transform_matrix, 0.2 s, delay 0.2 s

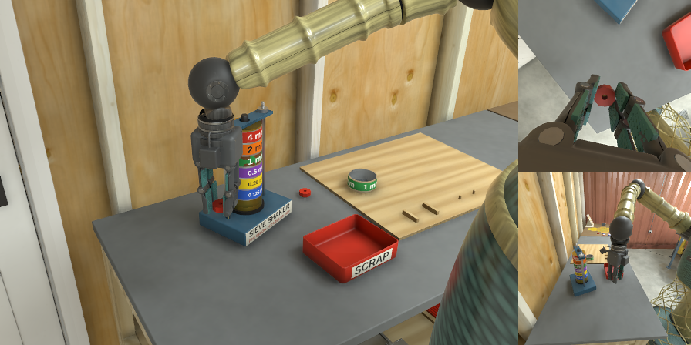R 673 128 215, 0 0 -100, -68 -73 0, 27. Camera -89 432 718, 78 -40 -48, -46 -89 0
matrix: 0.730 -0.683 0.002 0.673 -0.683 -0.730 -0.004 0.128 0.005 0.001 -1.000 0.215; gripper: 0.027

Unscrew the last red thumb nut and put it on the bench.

matrix: 0.543 -0.839 0.003 0.664 -0.839 -0.543 -0.004 0.131 0.004 0.000 -1.000 0.100; gripper: 0.021
